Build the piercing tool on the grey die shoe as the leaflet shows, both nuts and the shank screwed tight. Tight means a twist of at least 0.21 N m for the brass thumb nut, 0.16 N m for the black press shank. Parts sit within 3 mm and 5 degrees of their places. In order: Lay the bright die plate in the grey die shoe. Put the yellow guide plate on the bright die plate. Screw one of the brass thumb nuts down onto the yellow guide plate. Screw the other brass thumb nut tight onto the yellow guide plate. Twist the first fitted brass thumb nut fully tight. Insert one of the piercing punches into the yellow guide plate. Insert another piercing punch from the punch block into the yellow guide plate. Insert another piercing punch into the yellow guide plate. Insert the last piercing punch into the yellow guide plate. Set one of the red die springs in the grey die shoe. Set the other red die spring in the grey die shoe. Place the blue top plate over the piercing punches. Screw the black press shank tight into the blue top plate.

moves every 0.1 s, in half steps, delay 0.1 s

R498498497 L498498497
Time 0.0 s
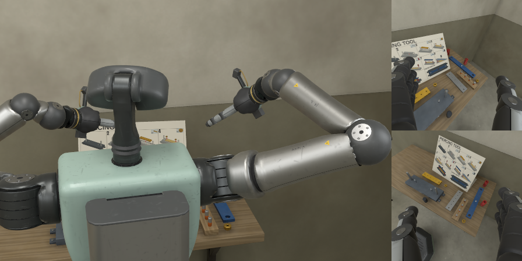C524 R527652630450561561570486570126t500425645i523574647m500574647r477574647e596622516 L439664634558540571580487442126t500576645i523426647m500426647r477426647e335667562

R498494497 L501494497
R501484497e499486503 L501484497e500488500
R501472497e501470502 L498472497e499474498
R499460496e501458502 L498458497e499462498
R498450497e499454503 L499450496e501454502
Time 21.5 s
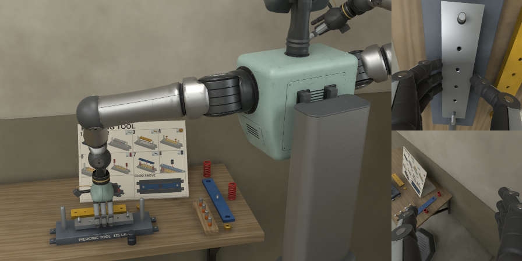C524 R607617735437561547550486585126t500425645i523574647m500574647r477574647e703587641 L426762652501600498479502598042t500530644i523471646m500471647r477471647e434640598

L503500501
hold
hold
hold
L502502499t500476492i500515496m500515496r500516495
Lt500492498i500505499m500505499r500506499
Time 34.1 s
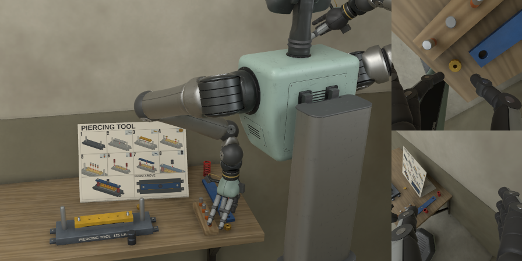C524 R608617735437561547550486585126t500425645i523574647m500574647r477574647e703587641 L534759656500600500552500586042t500532645i523400632m500471647r477399631e467657653

hold
hold
L498510497
L494524494
L494536494
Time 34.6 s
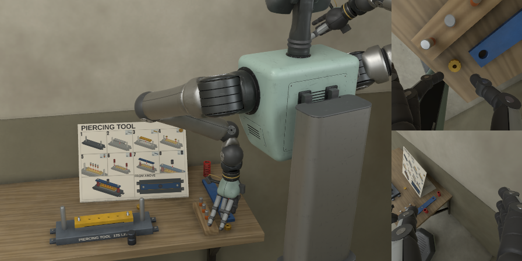C524 R608617735437561547550486585126t500425645i523574647m500574647r477574647e703587641 L535760656500600500552500586042t500531645i523400632m500471647r477399631e467658653

L497538495
L499534496
L501524497
L501514497
L499506498
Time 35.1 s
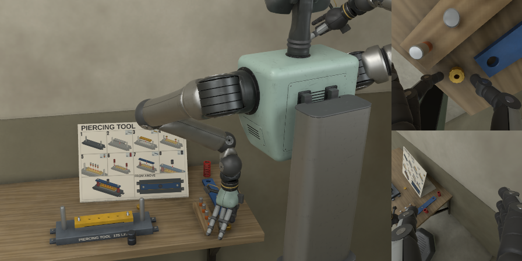C524 R608617735437561547550486585126t500425645i523574647m500574647r477574647e703587641 L534768656500600500552500586042t500531645i523400632m500471647r477399631e468663650

hold
hold
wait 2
L498498497
L498500497
hold
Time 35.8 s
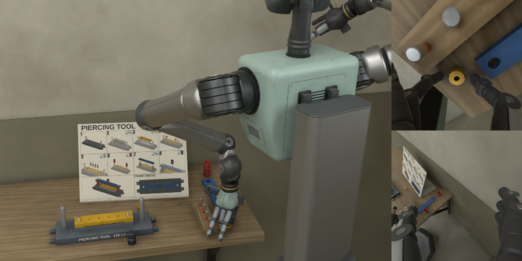C524 R608617735437561547550486585126t500425645i523574647m500574647r477574647e703587641 L534770656500600500552500586042t500531645i523400632m500471647r477399631e468663650

L498500497
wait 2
Lt500498500i500497497m500503500r500498498
Lt500495500m500505500
Lm500505500
Lt500496500m500505500
Lt500496500m500505500
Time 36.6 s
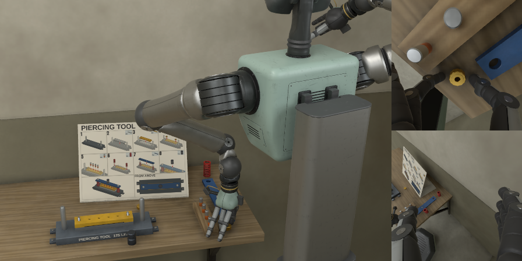C524 R608617735437561547550486585126t500425645i523574647m500574647r477574647e703587641 L534770656500600500552500586036t500528645i523401632m500475647r477400631e468663650

Lt500496500m500505500
Lt500496500m500505500
L499500498500502500500t500496500m500505500
Lt500496500m500505500
L501498497t500497499i500497497m500506498r500498498
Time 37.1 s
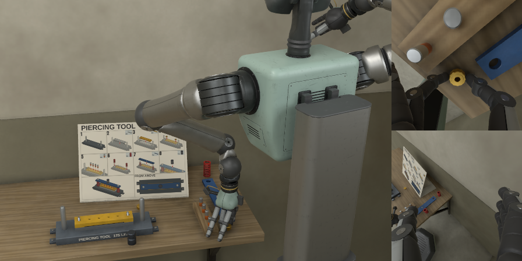C524 R608617735437561547550486585126t500425645i523574647m500574647r477574647e703587641 L534770656500600500552500585025t500524645i523401632m500481647r477400631e468663650

Lt500492497i500499499m500515494r500501500
Lt500486495i500503502m500523490r500504503
Lt500485494i500505504m500523489r500506505
Lt500484495i500506504m500523490r500505504
L499494498i500504503r500504503
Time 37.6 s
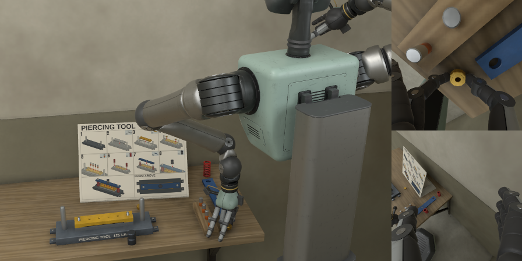C524 R608617735437561547550486585126t500425645i523574647m500574647r477574647e703587641 L534770656500600500553500585021t500522644i523406636m500483646r477406636e468663650

L499478498
L493456497500496500500t500484494r500503502
L477438498500490500500
L460422498500484500500
L447408497500478500500
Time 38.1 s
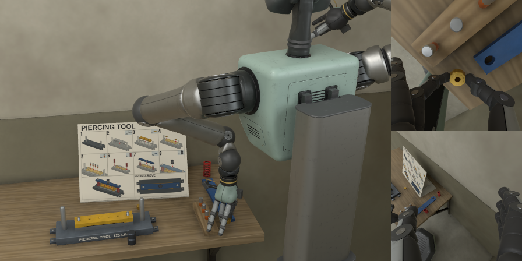C524 R608617735437561547550486585126t500425645i523574647m500574647r477574647e703587641 L532762656500600500549500587021t500522644i523410640m500483646r477411640e465658650

L440398497500474500500i500501500r500501501e445414479
L436396497500474500500e448388480
L428396497500474500500e447388461
L418408497500474500500i500504502r500500499e440410429
L408422496500474500500i500506503r500499499
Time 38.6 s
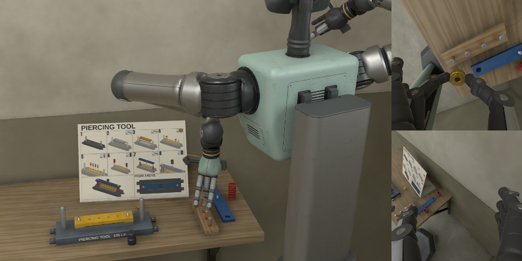C524 R608617735437561547550486585126t500425645i523574647m500574647r477574647e703587641 L515735656500600500528500596021t500522644i523412640m500483646r477412641e450634643

L394438496500476500500
L386456495500480500500i500506503
L378472498500482500500i500505502
L376486499498484501500
L376498499498484501500
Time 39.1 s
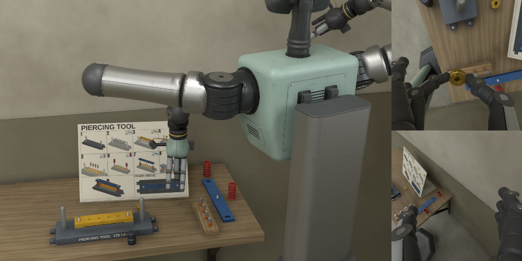C524 R607617735437561547550486585126t500425645i523574647m500574647r477574647e703588641 L487720656500600501508499600021t500522644i523419644m500483646r477416643e435621612

L378508498501484502500e493498425
L382526497501484502500
L391544499501482502500
L418572497501480502500
L446594498501482502500
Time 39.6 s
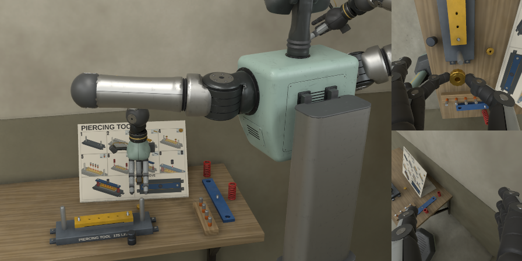C524 R607617735437561547550486585126t500425645i523574647m500574647r477574647e703588641 L455726656500600500492500600021t500522644i523422645m500483646r477416643e433623594

L473592499501486502500
L486582500501488502500
L496560498501492502500
L501538497
L501518497
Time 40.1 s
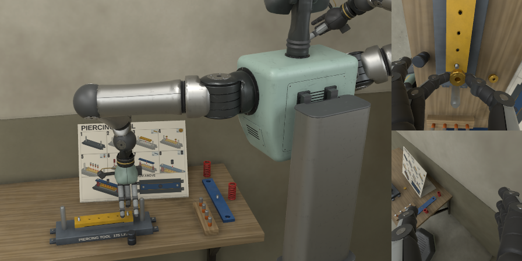C524 R607617735437561547550486585126t500425645i523574647m500574647r477574647e703588641 L446748656500600500479500598021t500522644i523422645m500483646r477416643e433632597

L502506499500500500500
L502498499
hold
hold
hold
hold
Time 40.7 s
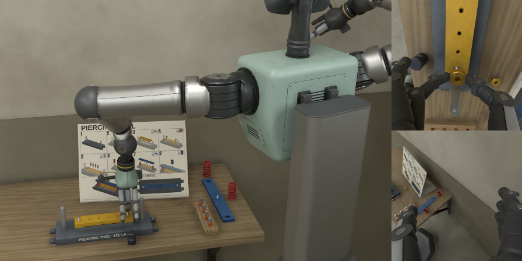C524 R607617735437561547550486585126t500425645i523574647m500574647r477574647e703588641 L446750656499600500479500598021t500522644i523422645m500483646r477416643e433633599

L502498499
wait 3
L502500499
L502504499
L501508497497500499500
L502508496
L502508499
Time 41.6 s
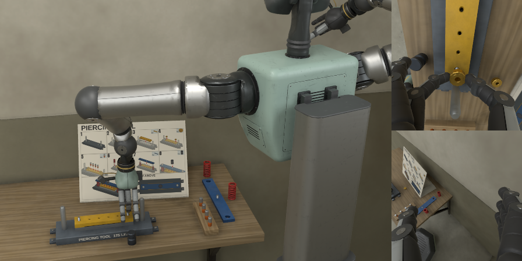C524 R607617735437561547550486585126t500425645i523574647m500574647r477574647e703588641 L446752656500600499479501598021t500522644i523422645m500483646r477416643e433634600

L501510497
L501508497
L501508497
L502508499
L502508499
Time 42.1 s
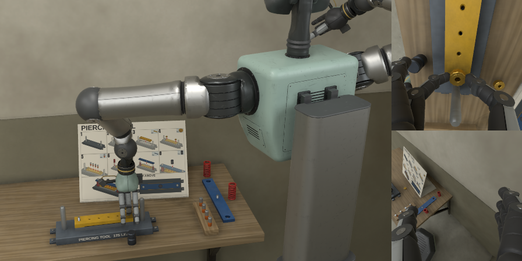C524 R607617735437561547550486585126t500425645i523574647m500574647r477574647e703588641 L446755656500600499479501598021t500522644i523422645m500483646r477416643e434635601

L502506499
L502498499
hold
hold
hold
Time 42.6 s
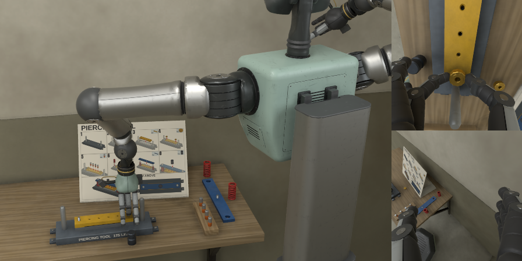C524 R607617735437561547550486585126t500425645i523574647m500574647r477574647e703588641 L446755656500600499479501598021t500521644i523422645m500483646r477416643e434635601

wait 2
L503500498t500487496i500501500m500520492
L503502498t500495498m500509497r500498499
L503500498t500501500i500499500m500500501r500499500
Li500499500m500499500
L502498499
L504496499t500501500m500499499
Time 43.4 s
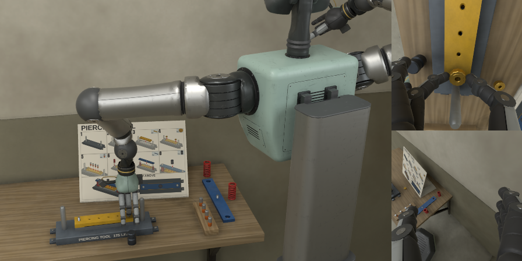C524 R607617735437561547550486585126t500425645i523574647m500574647r477574647e703588641 L446755656500600499479501598025t500523644i523421645m500481647r477415643e434635601

L517494503t500502500i500496498m500497500r500497498
L529492507502498499500t500503500m500497500
L522494519t500502500i500494497m500497500r500496497
L502498525t500501500i500488493r500490493
L466500511t500499500i500487492r500489492
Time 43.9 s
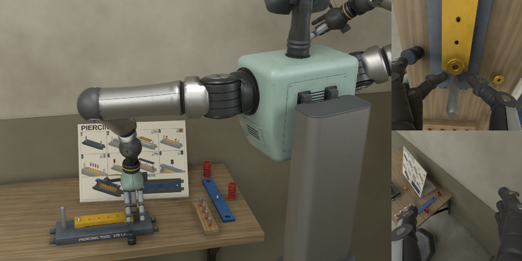C524 R608617734437561547550486585126t500425645i523574647m500574647r477574647e703588641 L450754659500600500478500598030t500526645i523417642m500478647r477412641e434636603

L441500487t500499500i500487491m500499500r500489491
L452498460i500490493r500493494
L490498449i500493495m500508498
L537500465i500495497m500503499r500497498
L563498501i500498498m500501500r500498498
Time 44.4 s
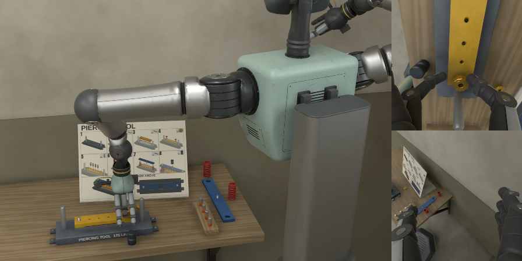C524 R607617735437561547550486585126t500425645i523574647m500574647r477574647e703588641 L444754653500600500478500598033t500527645i523400631m500476646r477400631e433635597

L554500531i500499499e505502550
L511500545t500492499i500498498e506502556
L462496533t500497500
L436500495r500498498
L452498460
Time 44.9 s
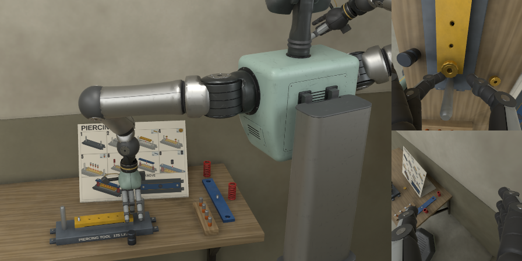C524 R608617735437561547550486585126t500425645i523574647m500574647r477574647e703588641 L447754659501600499478501598036t500525645i523400631m500471648r477402634e434636604

L490498446m500508498r500495496
L540500466i500497497
L564500503m500501500
L556500533
L512498547t500492498r500498498
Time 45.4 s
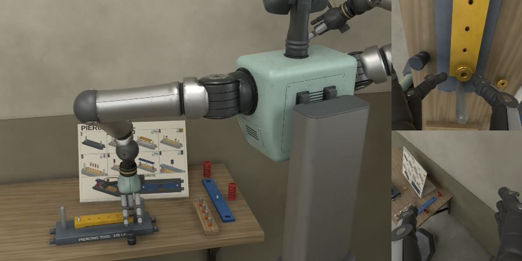C524 R607617734437561547550486585126t500425645i523574647m500574647r477574647e703588641 L450755654500600500478500598035t500530646i523400631m500477646r477399631e433635598

L463498532t500497499
L435500493e498492494
L450500459r500498498
L492498448m500508498
L540500466m500503499
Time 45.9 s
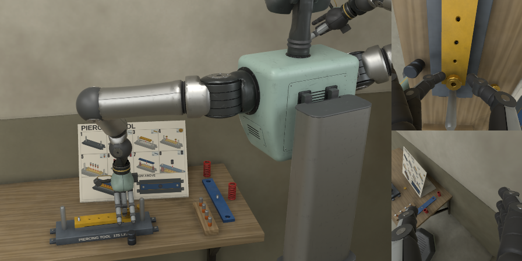C524 R607617735437561547550486585126t500425645i523574647m500574647r477574647e703588641 L442754655500600499478501598032t500525645i523400631m500475647r477399631e434635600

L566498501r500497497
L556500533
L512500547t500492499
L463498532t500496499
L436500495t500499500
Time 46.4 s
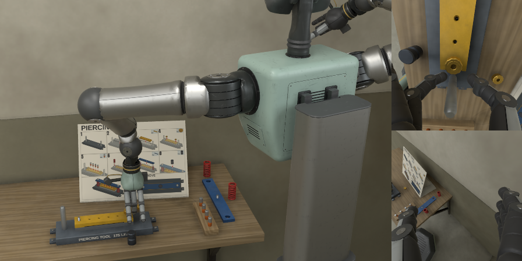C524 R608617735437561547550486585126t500425645i523574647m500574647r477574647e703588641 L450754660500600499479501598031t500526645i523400631m500477646r477399631e434636603

L452498460e495488467
L490498446m500508499
L540500466m500503500
L564500503
L556500533t500495499
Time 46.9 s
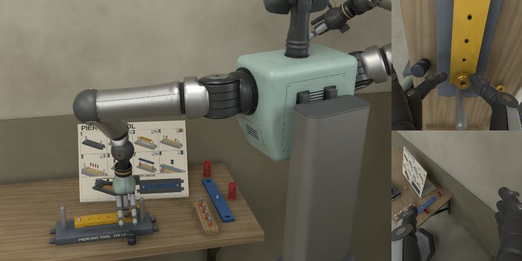C524 R607617734437561547550486585126t500425645i523574647m500574647r477574647e703588641 L446754653500600501478499597037t500532646i523400631m500477647r477399631e433635597

L512500547t500492498
L463498532t500496499
L436500495t500499500
L450498459
L490498446m500508498
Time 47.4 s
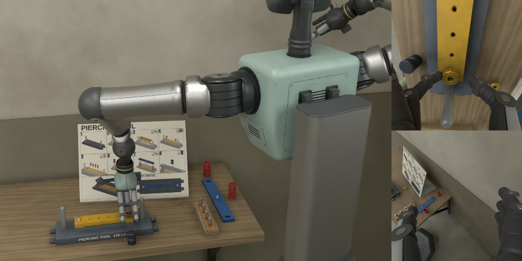C524 R608617735437561547550486585126t500425645i523574647m500574647r477574647e703588641 L443754658500600499478501598035t500525645i523400631m500472648r477399631e434636602

L540500466m500503499e498494482
L565500504
L554500534t500495499
L510498547t500492498
L464498529t500496499
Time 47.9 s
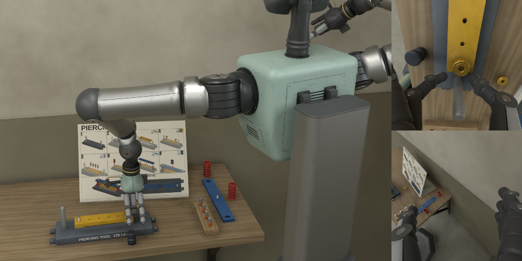C524 R607617735437561547550486585126t500425645i523574647m500574647r477574647e703588641 L451755658500600500478500598032t500527645i523400631m500477646r477399631e434636601

L438500494t500499499
L452500460
L489500447
L539500464t500500501
L566498501m500501500
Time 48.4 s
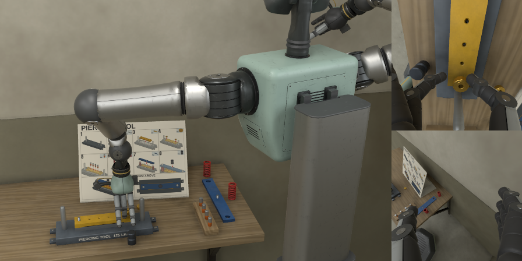C524 R607617734437561547550486585126t500425645i523574647m500574647r477574647e703588641 L443755653500600500478500598033t500527645i523400631m500476646r477399631e433635597

L557500534
L512498547t500492498e506502556
L463496532t500496499
L436498495t500499499
L450500459
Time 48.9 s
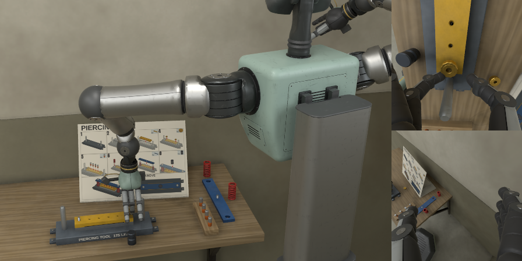C524 R608617735437561547550486585126t500425645i523574647m500574647r477574647e703588641 L447755660501600499478501598037t500525645i523400631m500470648r477399631e434636604

L490500446m500508498
L539502464m500504499
L565498500m500501500
L557500520
L522500522t500492499
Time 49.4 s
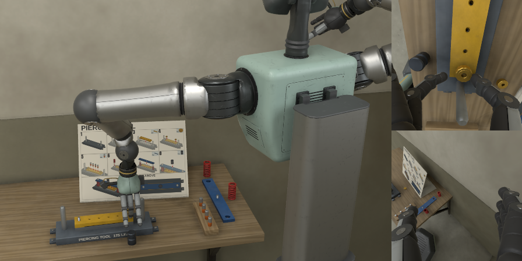C524 R607617734437561547550486585126t500425645i523574647m500574647r477574647e703588641 L450755654500600500478500598036t500530645i523400631m500477646r477399631e433635598

L500498517
L496498505t500498500
L497498499500500500500
hold
L501500502
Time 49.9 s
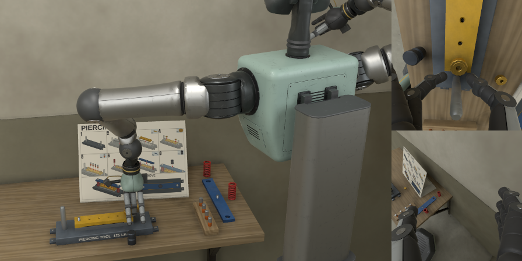C524 R607617734437561547550486585126t500425645i523574647m500574647r477574647e703588641 L451755657500600499478501598030t500525645i523400631m500477647r477399631e434636602

L500498514
L491498523
L462498511
L439500488e498492489
L452498460e495488467
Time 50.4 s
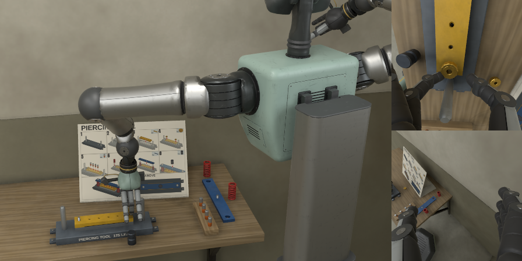C524 R608617735437561547550486585126t500425645i523574647m500574647r477574647e703588641 L446755659500600498478502598038t500525645i523400631m500469648r477399631e434636604

L494498448m500509498
L540500463m500504499
L564498503m500501500
L553500532
L510500547t500493499
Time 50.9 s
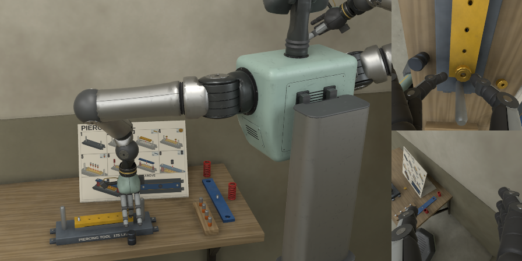C524 R607617734437561547550486585126t500425645i523574647m500574647r477574647e703588641 L450755655500600500478501598034t500529646i523400631m500477646r477399631e433635599

L462498530t500497499
L436500495t500499500
L450500461
L492500448m500508498
L540500466m500503499
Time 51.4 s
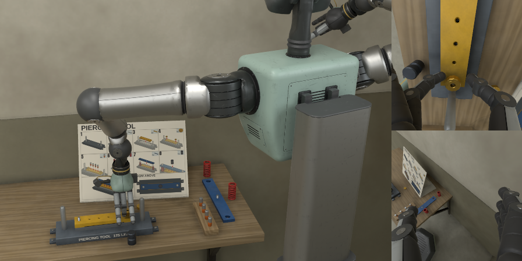C524 R607617735437561547550486585126t500425645i523574647m500574647r477574647e703588641 L442755655500600499478501598032t500525645i523400631m500475647r477399631e434636600

L566498501m500501500e502500521
L555498535
L512498547t500493498
L462498530t500496499
L437500492t500498500
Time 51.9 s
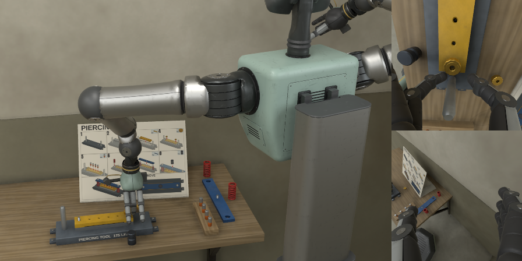C524 R608617735437561547550486585126t500425645i523574647m500574647r477574647e703588641 L449755660500600499478501598032t500526645i523399631m500476647r477399631e434636604

L449500460
L492500448m500509498
L540500466m500503499
L565498504
L554500534
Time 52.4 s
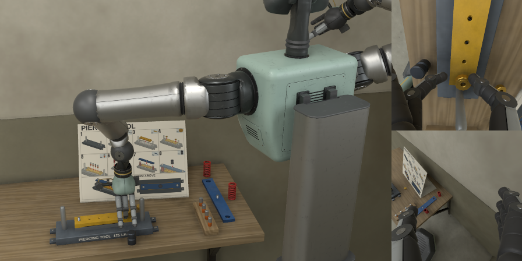C524 R606617734437561547550486585126t500425645i523574647m500574647r477574647e703588641 L446755653500600500478500597036t500531646i523399631m500477646r477399631e433635597

L514498546t500493498m500499500
L462496530t500497499
L436498495e498490497
L449500460
L492500448m500508499
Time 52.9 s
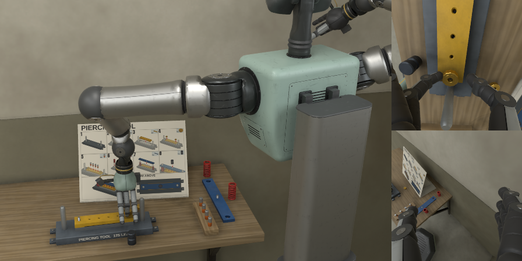C524 R608617735437561547550486585126t500425645i523574647m500574647r477574647e703588641 L443755658500600499478501598036t500525645i523399631m500472647r477399631e434636603

L539500464
L564498503m500501500
L554500534
L512500547t500493498
L464498529t500496499
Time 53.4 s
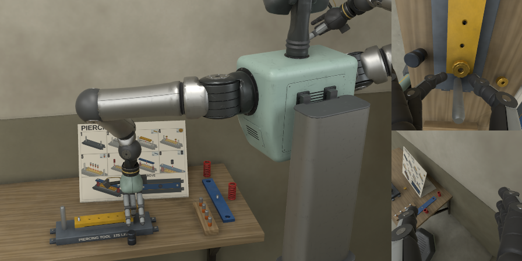C524 R607617735437561547550486585126t500425645i523574647m500574647r477574647e703588641 L450755658500600499478501598032t500527645i523399631m500477647r477399631e434636601

L438498494t500499500
L450498461
L490500449m500508498
L540502466m500503499
L564498503m500501500e502500521
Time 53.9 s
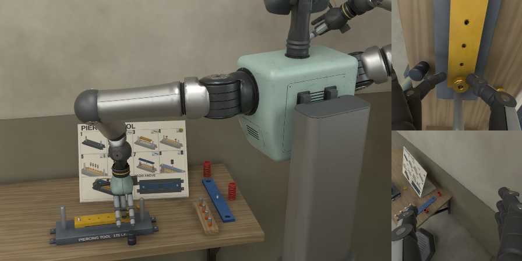C524 R607617734437561547550486585126t500425645i523574647m500574647r477574647e703588641 L443755653500600499478501598032t500526645i523399631m500476646r477399631e433635598

L554500534
L512500547t500493498
L462496530t500496499
L435498493t500498500
L449498460
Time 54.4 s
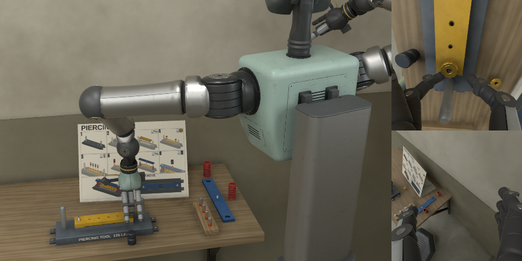C524 R608617735437561547550486585126t500425645i523574647m500574647r477574647e703588641 L446755659500600498478502598038t500525645i523399631m500470648r477399631e434636605

L492500448m500508498
L540500466m500503499
L567498503m500501500
L555500535
L514500546t500493498
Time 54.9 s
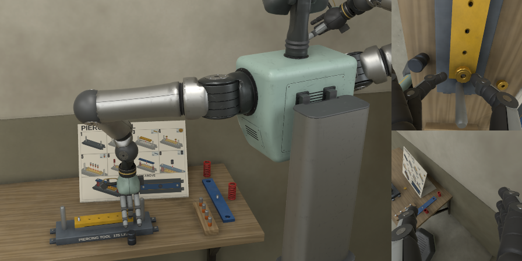C524 R607617734437561547550486585126t500425645i523574647m500574647r477574647e703588641 L450756655500600500478501598035t500530646i523399631m500477646r477399631e433636599

L462496530e503494529
L436498495t500499499
L450500461
L492500448m500509498
L540500466m500503499
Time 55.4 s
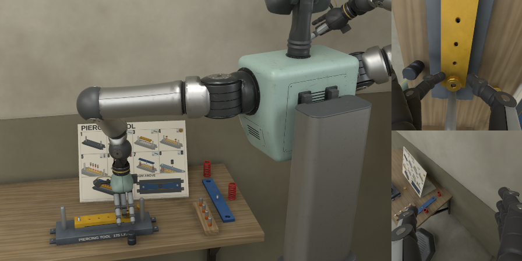C524 R608617735437561547550486585126t500425645i523574647m500574647r477574647e703588641 L442756655500600499478501598032t500525645i523399631m500475647r477399630e434635601

L566498501m500501500
L555498535
L518498548t500492499
L465496531t500496500
L440500492
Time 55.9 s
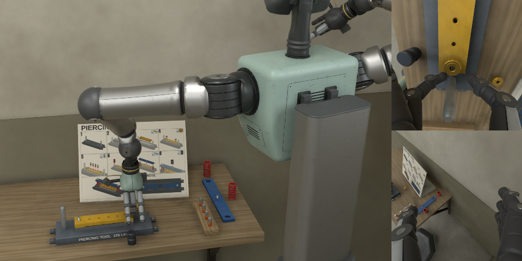C524 R608617735437561547550486585126t500425645i523574647m500574647r477574647e703588641 L449755660500600499478501598032t500526645i523399631m500476647r477399630e434636604

L449500460
L487500448m500508498
L537500465e498492482
L565498500m500501500e502502518
L558498521t500497499e505508535
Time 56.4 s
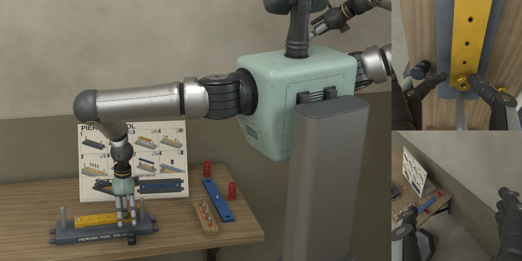C524 R606617734437561547550486585126t500425645i523574647m500574647r477574647e703588641 L445755653499600500477500597036t500530646i523399631m500477646r477399630e433635597

L522500522497502499500t500493498
L487500513t500495499
L472504497t500498500
L476504492
hold
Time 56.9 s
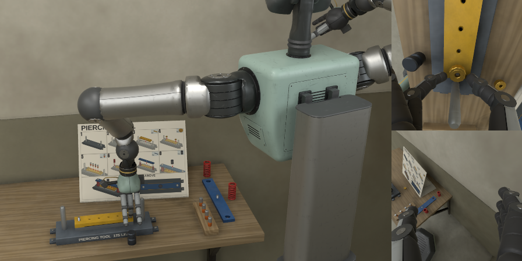C524 R608617735437561547550486585126t500425645i523574647m500574647r477574647e703588641 L447756656500600499478501598030t500525645i523399630m500477647r477399630e434636602

hold
hold
hold
hold
L501478497t500503500m500497500
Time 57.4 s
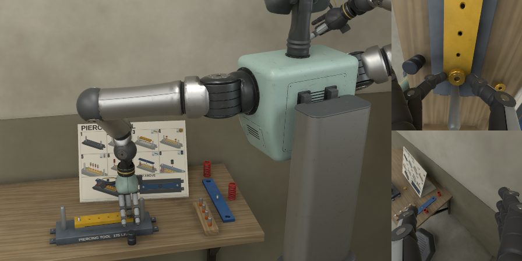C524 R608617735437561547550486585126t500425645i523574647m500574647r477574647e703588641 L446756656500600499478501598030t500525645i523399630m500477647r477399630e434636602

L501452497501496502500t500507500m500494500
L501426502506482506500t500510500m500491500
L506410508512466511500t500512500m500489500
L512408540517450510500t500511500m500489500
L520428573518436505500e501476538
